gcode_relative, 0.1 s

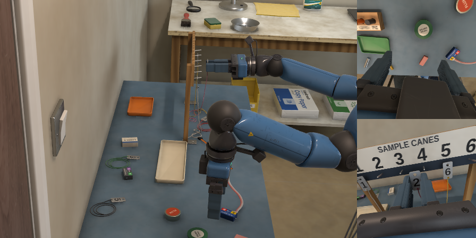R 635 -306 1011, 99 16 -5, 16 -99 1, 20. L 520 369 941, 0 0 -100, 0 -100 0, 94. Base. Camera 431 1511 1737, 15 -88 -45, -98 -18 4

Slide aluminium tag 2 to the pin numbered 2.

T1 G91 G1 X-3.1 Y19.5 Z0.3 A-0.2 B0.5 C-0.5 S11.7
